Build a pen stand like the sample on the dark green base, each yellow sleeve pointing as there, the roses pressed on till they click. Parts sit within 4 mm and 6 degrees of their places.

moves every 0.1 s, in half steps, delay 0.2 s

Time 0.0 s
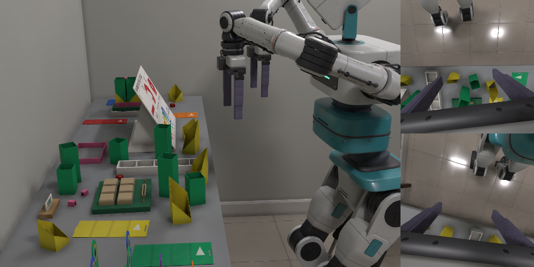C520 R550617689500600500518500402128e584535754 L521610604500600500518500402128e569558548

hold
R500494500 L500494500
R500480500e500482500 L500480500e500482500
R500464500e500464500 L500464500e500464500
R500454500e500456500 L500454500e500454500
R500452500e502456501 L500452500e499456502
R500456500e500456500 L500456500e500456500
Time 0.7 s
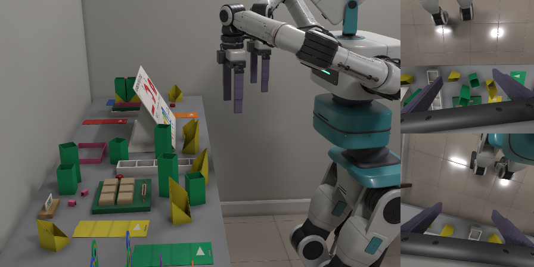C520 R550610689500600500518500402128e584529754 L521603604500600500518500402128e569551549

R500466500e498458499 L500466500e499460497
R500482500e496472498 L500482500e499476497
hold
hold
hold
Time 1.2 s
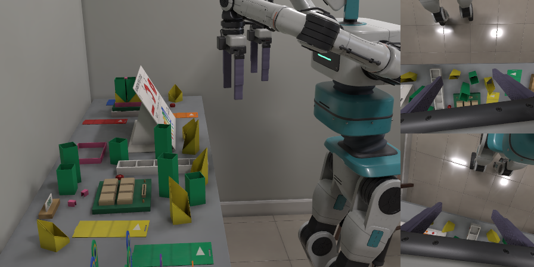C520 R550603689500600500518500402128e583520754 L521596604500600500518500402128e569544548

hold
hold
hold
R498498504500502500500
R494496508499506502500
R491494516498512504500
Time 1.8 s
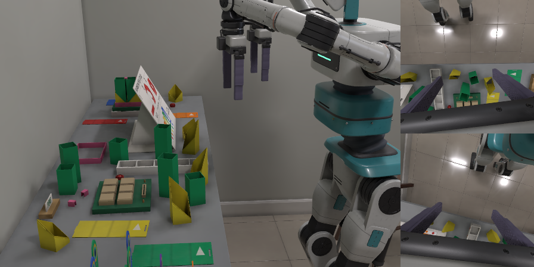C520 R550603689500600500518500402128e584520754 L521596604500600500518500402128e569544548

R488492521498516504500e521506516
R486490527497518503500e525506518
R484488530496522505500e528510521
R485488535496526505500e531516525
R483488538494528504500e534520526
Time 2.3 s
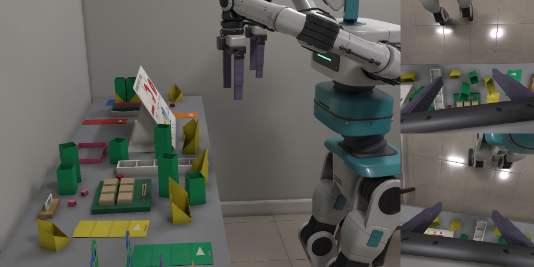C520 R547600695496600497502497400128e589523760 L521595604500600500518500402128e569543548

R482488540491530505500e535526529
R486490542492532503500e535530531
R490494543490534502500e535536531
R489496541488534501500e534542532
R491500540487534501500e528546530
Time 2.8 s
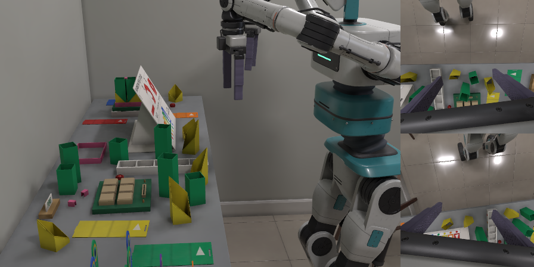C520 R543598706491599491473488405128e599531768 L521596604500600500518500402128e569544548

R493504536486534498500e525550528
R493508532486532496500e517552525
R494514524485530494500e509558524
R495518517484528493500e504562521
R493520510484526491500e496562518
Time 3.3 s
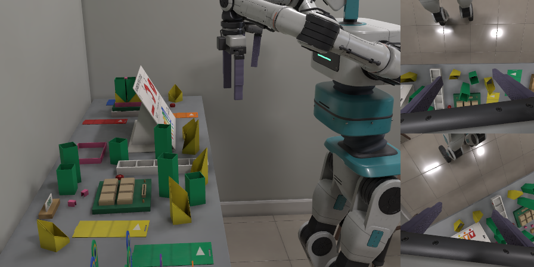C520 R541599715489597480447478418128e604543775 L521596604500600500518500402128e569544548

R492522503487522490500e485564515
R492522494487520490500e476562509
R490522487490516489500e469556506
R491522481492512488500e460552502
R488522477494510489500e452542499
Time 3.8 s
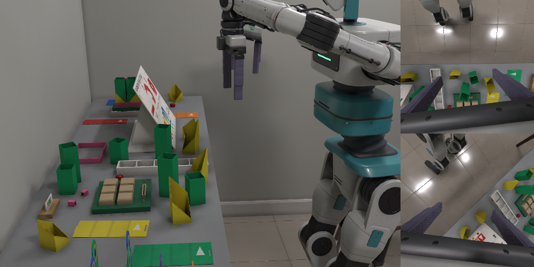C520 R538605715493594468427473437128e601563780 L521595604500600500518500402128e569544548

R487520475499508488500
R488516473502506490500
R488512473504506491500e447518485 Le500500500
R487510475506504492500e450504484
R486506476510504493500e447496481 Le501496498
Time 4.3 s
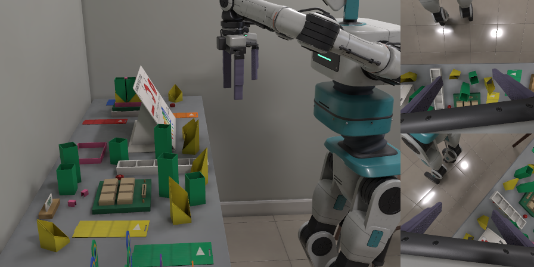C520 R535610708500594467420480443128e587573777 L521595604500600500518500402128e569544548

R487506479513504495500e450492480 Le503498499
R486502483514504498500e454488480 Le502502501
R486500487516504498500e458482477
R488498493516504498500e463480479
R487496494515504500500e471478483
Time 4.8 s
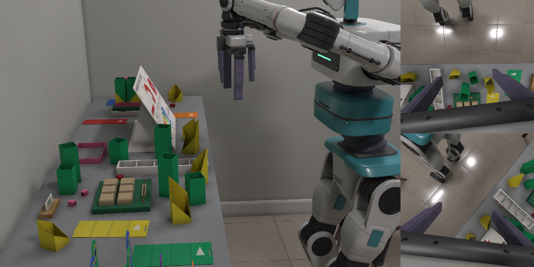C520 R531611703504598479417491445128e574570772 L521596604500600500518500402128e569543548

R487496499516504503500e473476482
R488494501516504503500e477476483
R490494502514506502500e482474486
R490494502512506503500e486478487
R492494503510504502500e489486491
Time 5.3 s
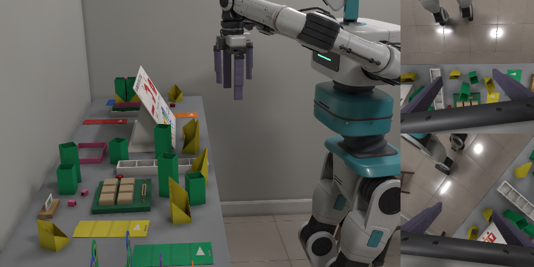C520 R528610702502600493415498448128e567563767 L521595604500600500518500402128e569543549

R494494504508502501500
R495496502505502502500
R497498501e499492497
Re501492498
hold
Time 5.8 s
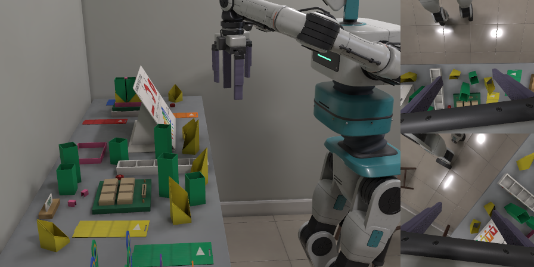C520 R526609703500600500413500450128e565561765 L521596604500600500518500402128e569543549

hold
B500500499
B500500494
B499500485
B499500476
R501500503 B498500468
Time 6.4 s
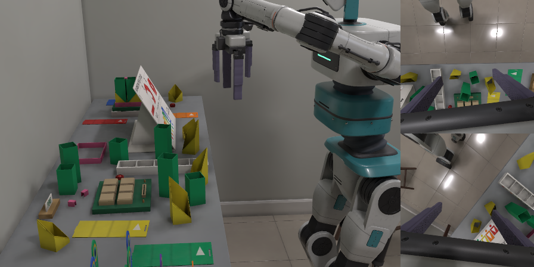C520 R528608705500600500412500452128e567560766 L520596606500600500516500401128e567543550

L499500502 B498500461
B497500453
R502500501 B497500446
L501500503 B497500439
B497500434
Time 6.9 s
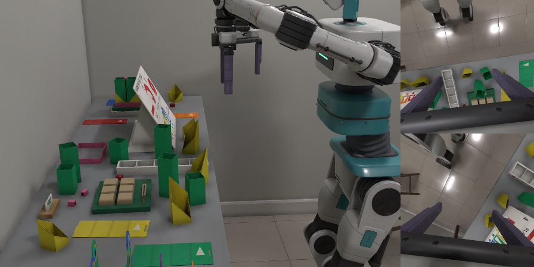C520 R540608722500600500406500466128e589560776 L516596625500600500500500400128e554543562

R499500502 B496501430
B496501426
B496500422
B496500420
R502500501 B496500419
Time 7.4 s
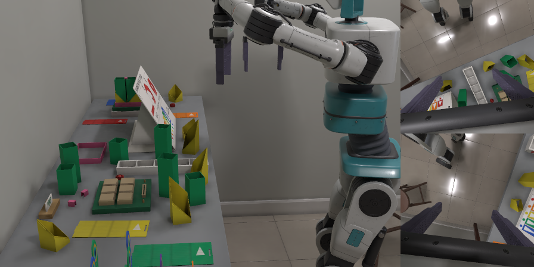C520 R566608744500600500400500493128e628560783 L517596658500600500473500404128e536543587

B496500418
B496500419
B496501420
B496501423
B496500426
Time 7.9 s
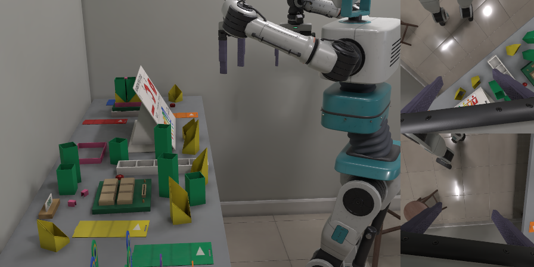C520 R602608760500600499403500524128e672560778 L529596693500600500444500417128e525543620

B496500431
B496500435
R498500499 B497500441
B498500448
B498500455
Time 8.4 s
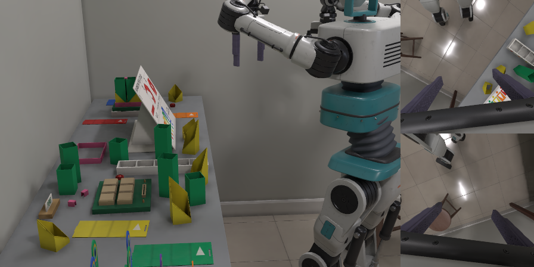C520 R634608764499600500412500548128e707560763 L546595718500600500425500434128e524543648

L498500499 B498500462
B498500470
R498500499501500498500 B499500478
B499500487
R497500501 L498500499
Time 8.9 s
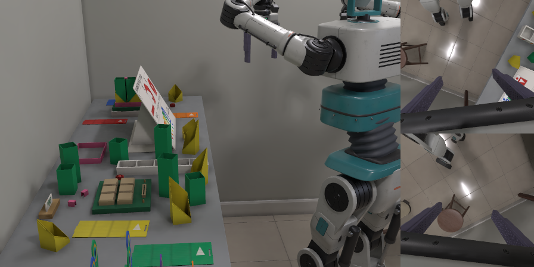C520 R651608763500600500420500559128e723560753 L558595729500600500417500445128e526543663

L498500499 B505500502
L498500499 B514500505
B524500508
B533501510
B541501513
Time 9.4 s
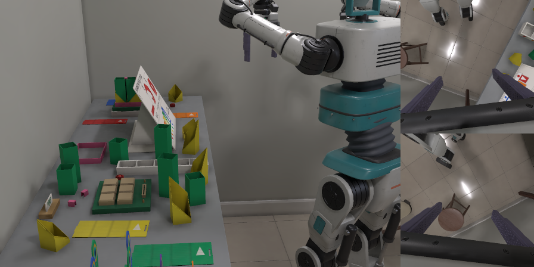C520 R647608768500600500419500559128e719560758 L554595733500600500417500444128e523543667

B547501516
B553501518
B559501520
R497500501 B564501521
B567501522
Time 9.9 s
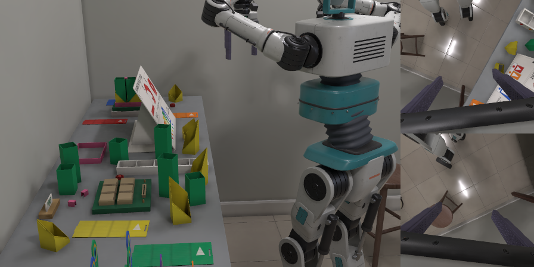C520 R624608790500600500416500554128e696560784 L533595749500600500421500439128e506543681

B568501523
B568501523
B568502523
B566502522
B563501521
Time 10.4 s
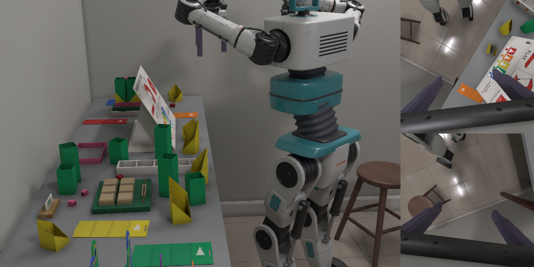C520 R593608816500600500412500547128e669560813 L506595768500600500426500433128e487543696

B559501520
B553501518
B547501515
B539500513
R503500499 B531500511
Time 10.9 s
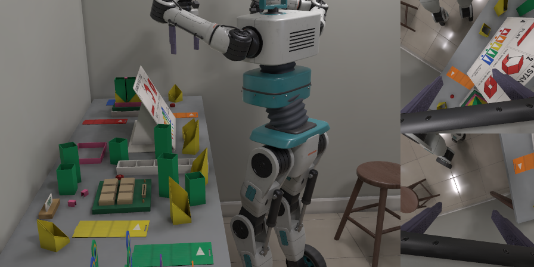C520 R558608840500600500408500540128e631560846 L475596786500600500431500427128e460543713

B523500508
B514500504
hold
hold
hold
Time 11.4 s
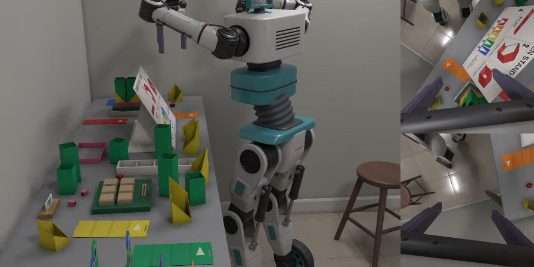C520 R547609847500600500407500537128e620560854 L466596791500600500433500426128e452543718

hold
hold
hold
hold
L490508487500492500500
L477516472500480500500
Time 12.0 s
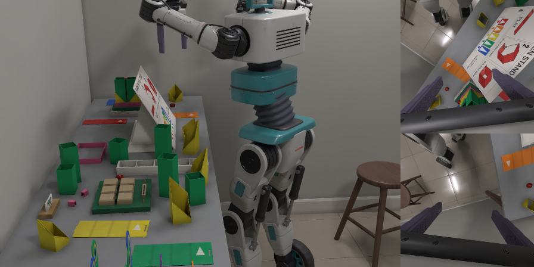C520 R548608846500600500407500538128e620560854 L466595790500600500433500426128e452543718

L459520454500468500500
L447522437500456500500
L433520420500444500500
L421516406500436500500
L417508402500430500500e489510401
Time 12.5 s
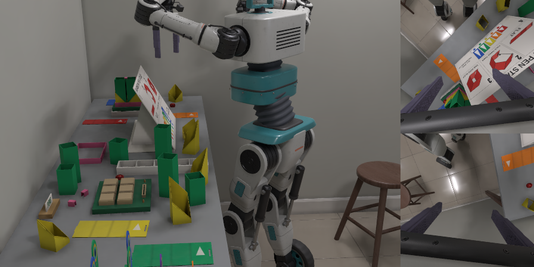C520 R548608847500600500407500538128e620560854 L457600779500600500457500410128e446547702

L417506400498430499500e497510403
L417502400498430499500e502514411
L416502399498430499500e506518417
L415504401498430499500e509520425
L417504402499430502500e512518433
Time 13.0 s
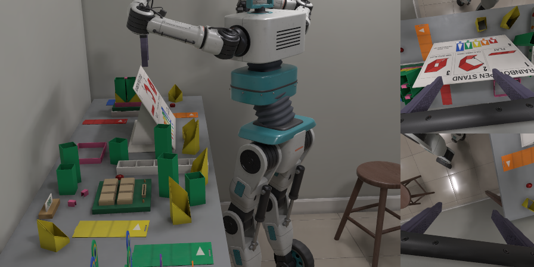C520 R548608847500600500407500538128e620560854 L434602751500600501522500402128e446551676

L417508402499430502500e513518440
L417512400497432501500
L417520402497432501500
L418528405499432502500
L421542406500434500500
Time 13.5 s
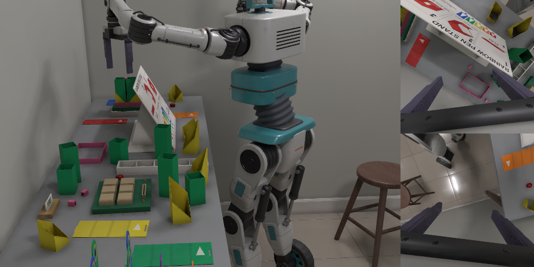C520 R548608847500600500407500538128e620560854 L411605724500600500578500437128e449557661

L426556410500438500500
L432574422499446502500
L441592435499454502500
L457608453499466502500e501522494
L471620467499478502500
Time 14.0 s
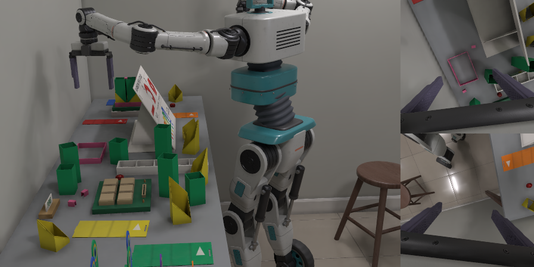C520 R548608846500600500407500538128e620560854 L391620700501600501599499490128e450564655

L485626485499488502500
L493626495
L499614502
L501596503
L499570502
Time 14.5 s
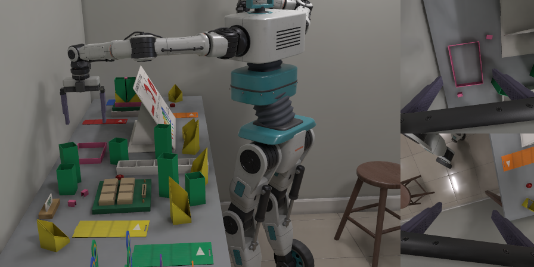C520 R548608847500600500407500538128e620560854 L386653693501600500600499506128e449571657

L499546502
L500522500
L500506500
hold
L500500500
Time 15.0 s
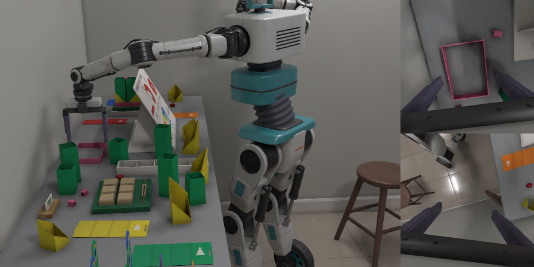C520 R548608847500600500407500538128e620560854 L386667694500600500600500505128e448575660

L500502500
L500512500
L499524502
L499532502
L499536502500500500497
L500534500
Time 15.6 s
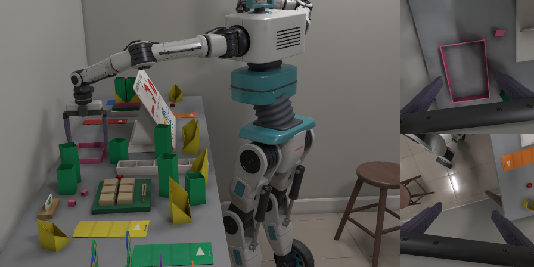C520 R548608847500600500407500538128e620560854 L385671694500600500600500505128e447576660

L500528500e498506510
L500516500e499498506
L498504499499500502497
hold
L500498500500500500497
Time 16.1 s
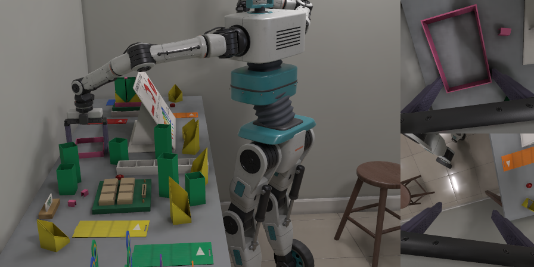C520 R548608847500600500407500538128e620560854 L385678694500600500600500505122e446578664

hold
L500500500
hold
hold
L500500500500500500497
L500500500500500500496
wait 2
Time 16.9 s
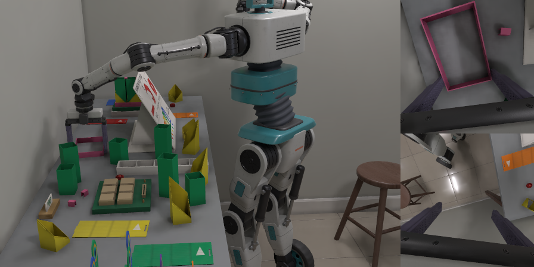C520 R548608847500600500407500538128e620560854 L385677694500600500600500505118e446578664

hold
L500490500
L500478500
L500466500
L501458498
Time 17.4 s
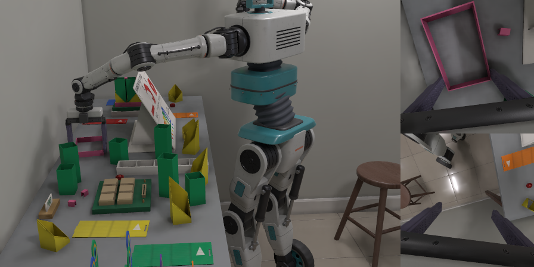C520 R548608847500600500407500538128e620560854 L385675694500600500600500505116e447577663

L501456498500502500500
L502456496500504500500
L505452489500514500500
L507444479500524500500
L509430469500534500500
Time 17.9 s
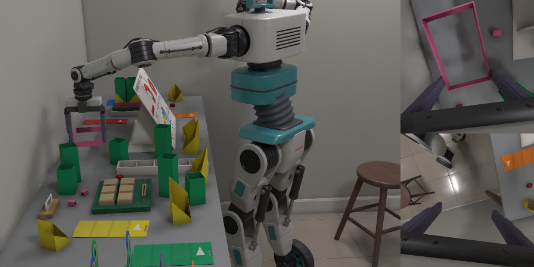C520 R548608847500600500407500538128e620560854 L386663693500600500600500500116e449573657

L514418464501542498500
L514418464501542498500
L512428468498536499500
L508446477498526499500
L506464487500516500500
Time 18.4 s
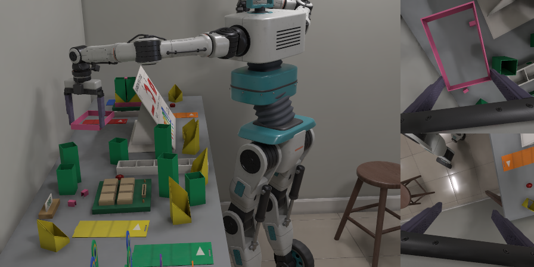C520 R548608847500600500407500538128e620560854 L389644684500600501595501468116e454570648

L503482493500508500500
hold
hold
hold
hold
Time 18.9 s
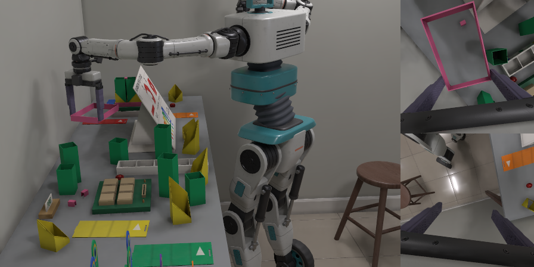C520 R548608847500600500407500538128e620560854 L390638682499600500591501458116e456570645

B500500501
B500500508
B501500520
R498500499 L499500497 B503500535
L499502497 B504500548
L499502497 B505500558
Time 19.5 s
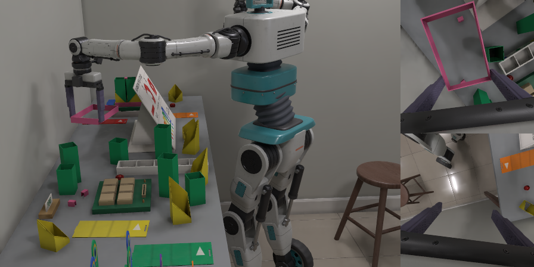C520 R541608846500600500405500532128e612560857 L392638672499600500593500463116e460569639

R498500499 B506500566
L501500498 B506501571
B506501572
B506500570
B506500565
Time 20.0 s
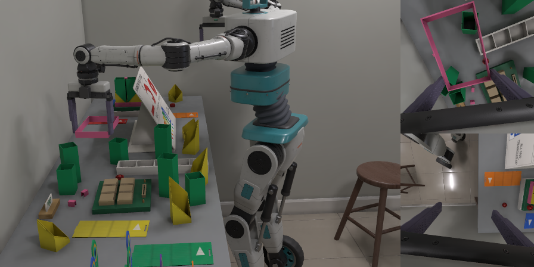C520 R509609836500600500400500508128e575560866 L409638631499600500599501488116e483570617

B505500557
B504500546
B502500533
R502500501 L499498502 B501500519
R504500502 L498498504
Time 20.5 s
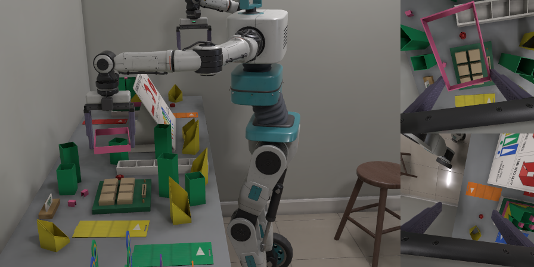C520 R487608824500600500401500488128e546560866 L429638603499600500600501508116e505570604

hold
L499500502
hold
hold
R495502502500510500500 L500516500
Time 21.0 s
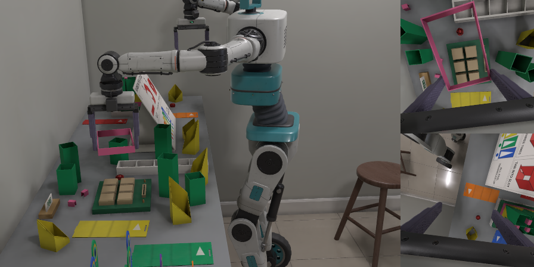C520 R486608823500600500401500487128e545560866 L430638602499600500600501509116e506570603

R490504507500524500500 L498534499
R482506512500540500500 L496558498
R476506515500554500500 L495576498
R469508517500566500500 L495586496500502500500
R465510520500576500500 L495582496
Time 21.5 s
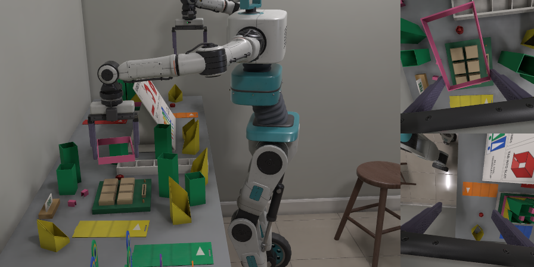C520 R483609825500600500400500509128e544560866 L430647602500600500600500509116e505571604

R464510521500582500500 L496564498
R464510521502584501500e485490494 L498542499
R464510521502582501500 L500520500
R462510522501582503500
R463512523499582502500 L500500500
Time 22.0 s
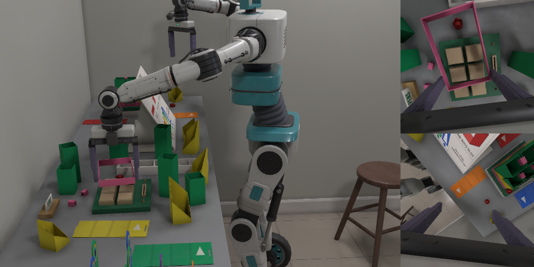C520 R473612831501600500439500579128e538559864 L429665601500600500600500508116e501574606

R464510521500584500500
R464510521502584501500
R462510521502582501500
R464510521502582501500
R463510523502582501500e479492488
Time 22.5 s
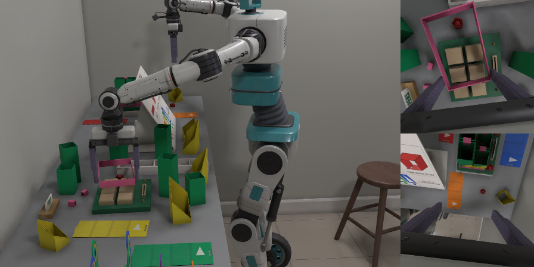C520 R463615837501600500513500599128e532559862 L429665601500600500600500508116e501574606

R463510523499582502500
R462510521499584502500
R464512521502584501500
R464510521502582501500
R463510523502582501500
